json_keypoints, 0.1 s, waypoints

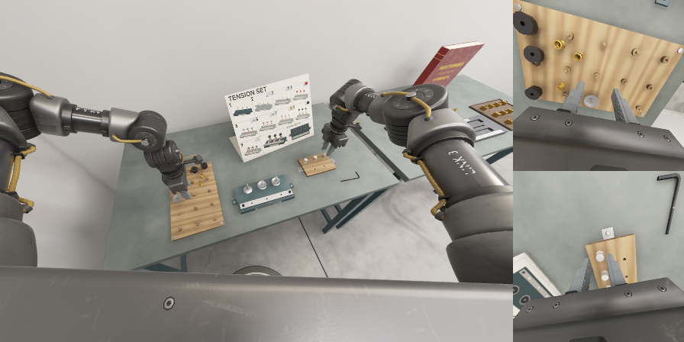R 677 -307 57, 0 0 -100, -94 -33 0, 29. L 442 280 68, 0 -1 -100, -94 -33 0, 50. Base. Camera 123 2 645, 59 2 -81, 3 -100 0
{"right": {"points": [676.8, -307.6, 176.8, 699.9, -299.3, 56.8, 653.7, -315.6, 56.8]}, "left": {"points": [442.3, 281.0, 188.4, 409.5, 268.6, 68.5, 475.4, 291.6, 68.4]}, "base": [0.0, 0.0, 0.000]}

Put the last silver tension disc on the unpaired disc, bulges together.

{"right": {"points": [676.0, -307.4, 176.5, 699.8, -299.9, 56.7, 653.5, -316.0, 56.4]}, "left": {"points": [432.8, 332.7, 172.5, 400.2, 321.0, 52.5, 466.1, 344.0, 52.6]}, "base": [0.1, 0.0, 0.000]}
